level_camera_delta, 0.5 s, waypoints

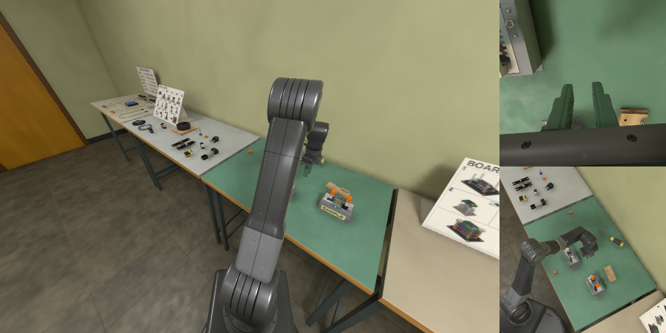R 281 524 628, 1 100 3, 64 -2 77, 21. Base. Camera 618, 0 61 79, 100 0 0

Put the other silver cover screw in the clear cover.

R588513506499411497500 B500500500
